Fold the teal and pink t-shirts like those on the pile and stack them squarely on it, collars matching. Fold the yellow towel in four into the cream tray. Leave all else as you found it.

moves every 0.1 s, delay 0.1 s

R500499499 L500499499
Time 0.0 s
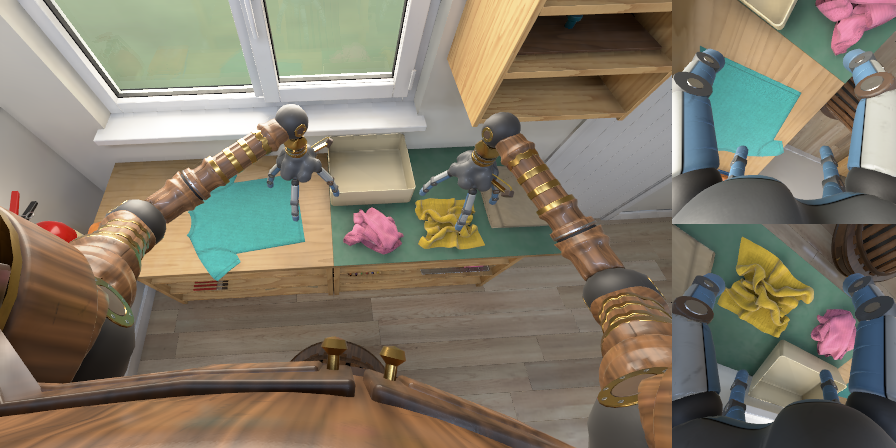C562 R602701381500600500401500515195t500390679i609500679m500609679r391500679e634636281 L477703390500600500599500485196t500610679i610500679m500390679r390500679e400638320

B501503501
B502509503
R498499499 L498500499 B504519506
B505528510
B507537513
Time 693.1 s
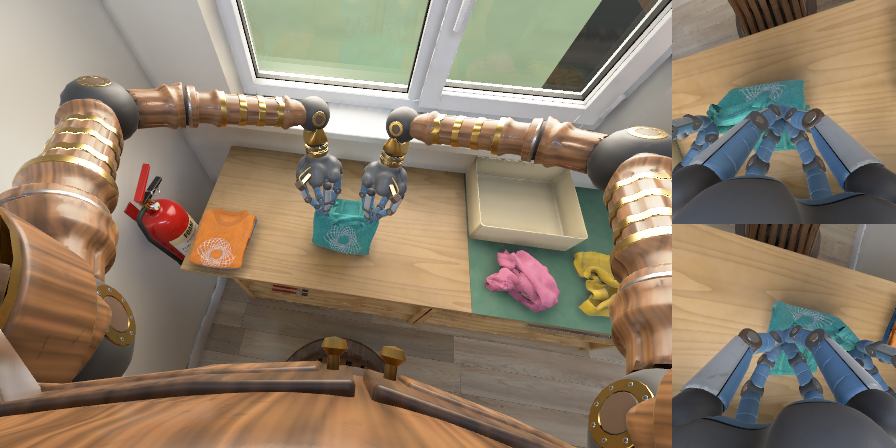C562 R532695360482592465425510565000t500491679i511499680m498511680r484500678e622594324 L495695366506592462408490462000t500508680i510500683m495488680r487498676e403591351

hold
R499497494501498502500 L500497494501502498500
R497494489503496504500 L501494488501504496500
R496491484505494505500e511497494 L501491483502507494500
R495490480506491506500e513497492 L500490479504508493500
R495492476506490507500e515501489 L500492475504509491500
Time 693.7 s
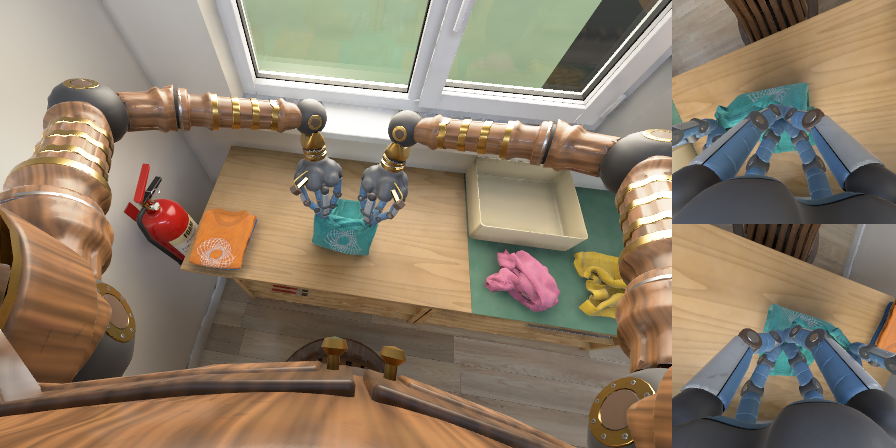C562 R530692354479593470419500558000t500491679i511499680m498511680r484500678e628592321 L495692360510593465404500471000t500508680i510500683m495488680r487498676e396590348

R494495473507489508500e516503487 L499495473504511490500
R494497473507489507500 L499497472505511491500
R494500472507489505500 L499499472505511493500e487502491
R494503471507489504500 L499502471505511494500e491502493
R495504471507489504500 L498504471505511494500e488503491
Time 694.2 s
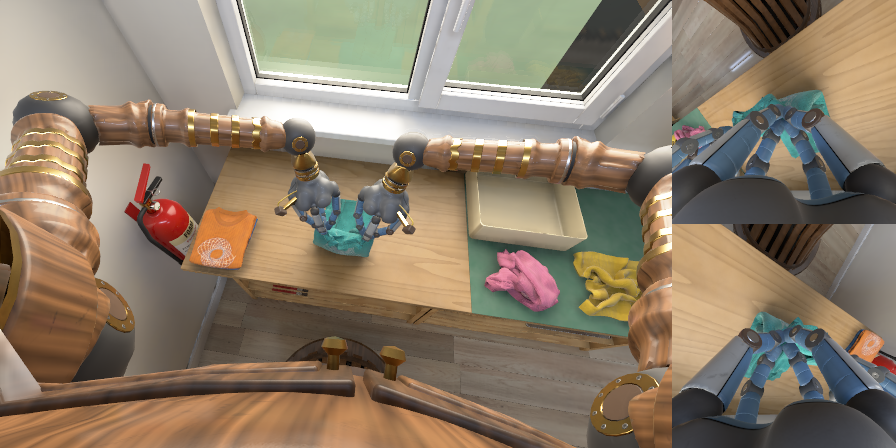C562 R527691341474594477410485541000t500491679i511499680m498511680r484500678e635593316 L495691347517594470402515490000t500508680i510500683m496488680r487498676e388591343

R495504472507489504500 L498505471505511494500
R495505472507489504500 L498505472506512494500
R495506474507488504500 L498506473506512495500
R496507476507487503500 L498507475506512496500
R497510478508487502500e499501500 L498510477506513496500
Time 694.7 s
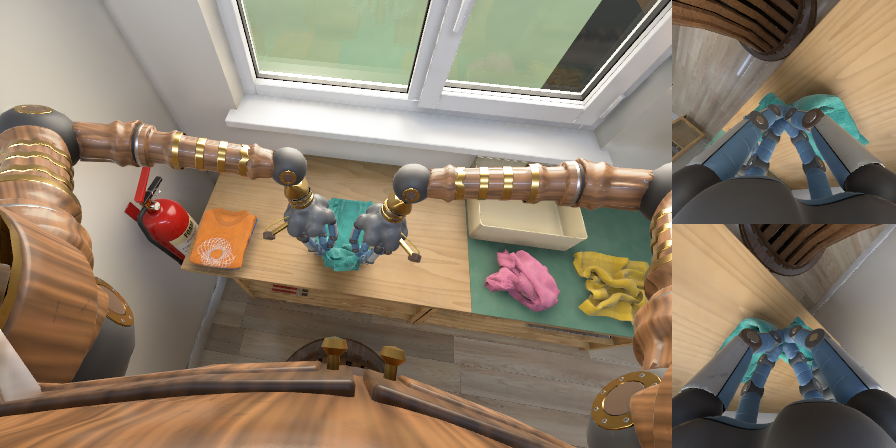C562 R524694327471594484405474517000t500491679i511498680m498511680r484500677e639596311 L494694332522595476404525514000t500508680i510500683m496488680r487498676e381594337

R497513479508487501500 L498513479507514496500
R496515479508487501500 L498515480508514496500
R496516480508486501500 L498517480507513497500
R497518481508486500500 L498518481507513497500
R498519483508486500500 L498518483508514498500
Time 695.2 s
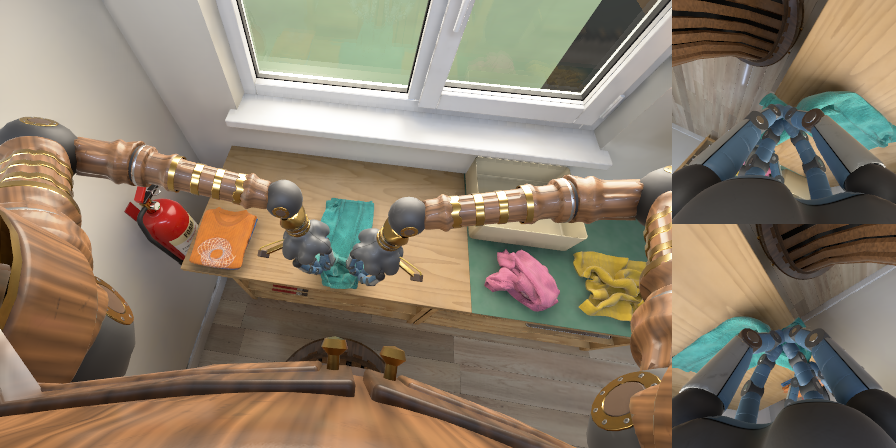C562 R522703317472596491405472487000t500491679i511498680m499511680r484500677e638599311 L493703322523596483414528542000t500508681i510500683m496488680r487498676e379597334

R499519485507486499500 L498519484508514499500
R499520486507486497500 L498520486507514501500
R499520487506488496500 L497520488506513502500
R500519489505489496500 L496519490506511501500
R501515491504491497500 L497516492505509501500
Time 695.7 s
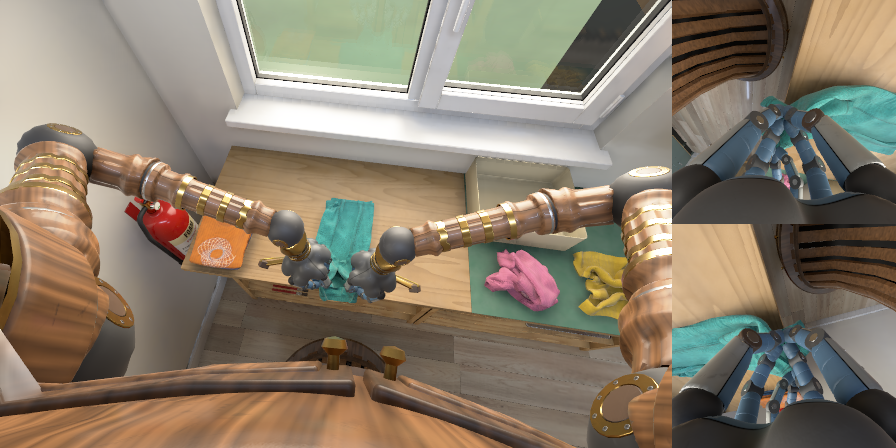C562 R521714310478598497411479460000t500491679i511498680m499511680r484500677e633603314 L491714315520598490428521566000t500508681i510500683m496488680r488498676e383602336

R501511494504493498500 L498511494504507501500
R501506496 L499505496
hold
hold
hold
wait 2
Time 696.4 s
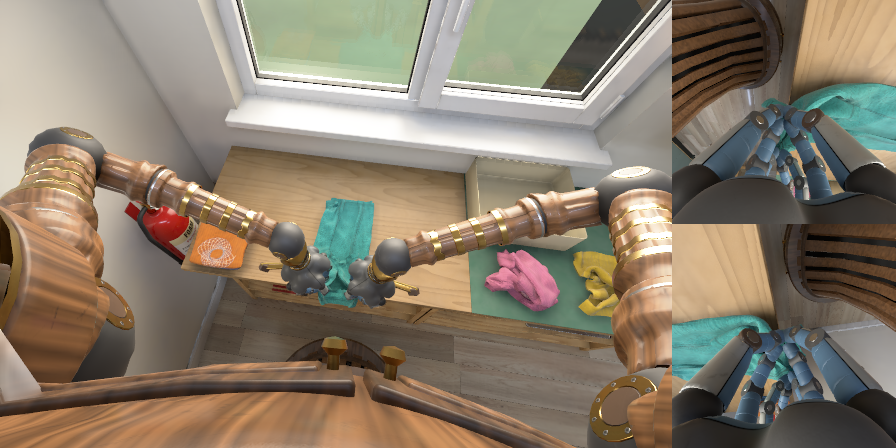C562 R522718308481598500414483452000t500491679i511498680m499511680r484500677e629606315 L490718313519598493434517573000t500508681i510500683m496488680r488498676e385604336

L501500499501500500500
hold
hold
hold
hold
hold
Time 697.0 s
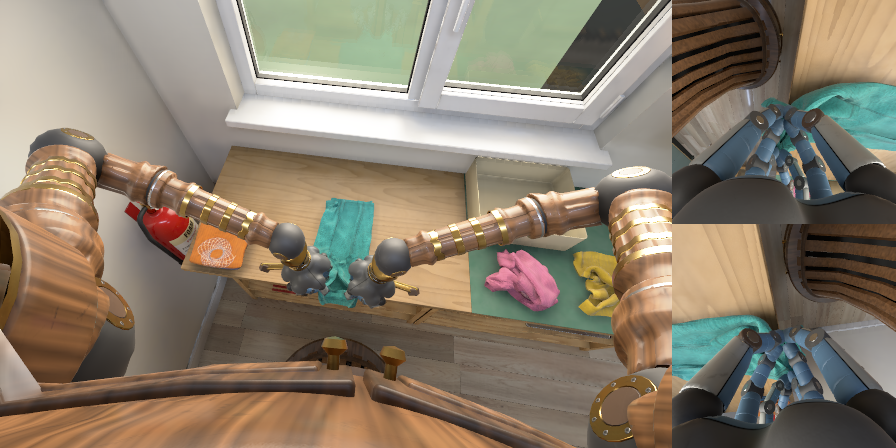C562 R522718308481598500414483452000t500491679i511499680m498511680r484500677e629606315 L490718313519598494434517573000t500508681i510500683m496488680r488498676e385605336

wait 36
R501502498501499499500 L499502498501501501500
R501505496501497498500 L498505496501502502500
R502509494501496497500 L496508494502503503500
R503511492502496495500 L495511494503504504500
R503512492502496495500 L496513494504505504500
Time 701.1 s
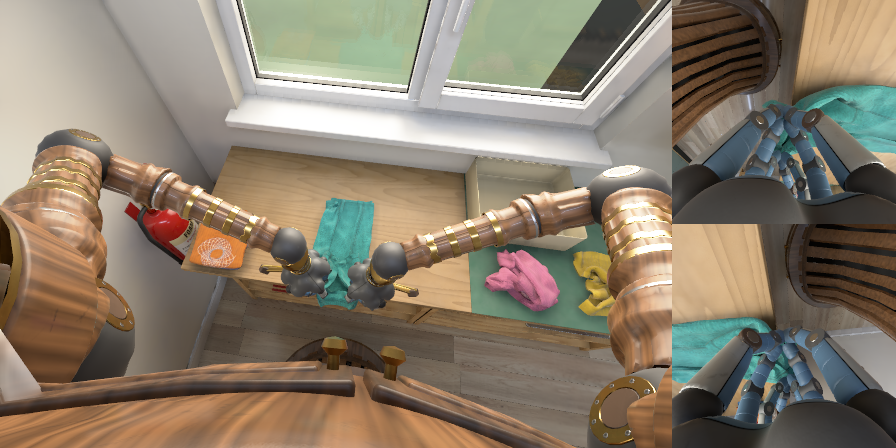C562 R522721306484599500415487448000t500491679i511499680m498511680r484500677e627606316 L489721312515599496436513576000t500508681i510500683m496488680r488498676e387606336

R503513493502496495500 L496513494503505504500
R504514494501496496500 L496513495502504504500
R503513494500497497500 L497512496502503503500
R503510495500498497500 L499510496501502503500
R502506497500498498500 L499507497
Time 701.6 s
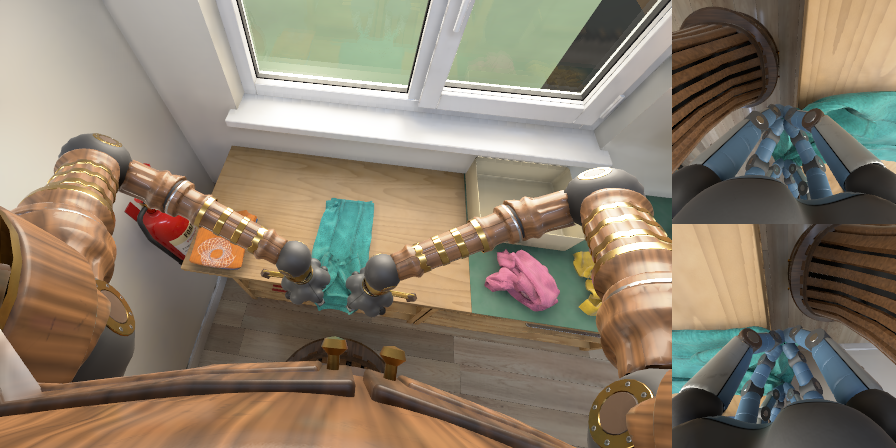C562 R524729303492600501418495442000t500491679i511499680m498511680r484500677e620611319 L486729310508600499441505581000t500508681i510500683m496488680r488498676e394611338

R501503498 L500503498
hold
hold
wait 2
R500500499t500522485i466501474m502465474r530500479 L500501499t500475482i459500471m504536473r527502481
R500501499t500507493i484501487m502484487r515500490 Lt500492492i480500485m504517486r512502491
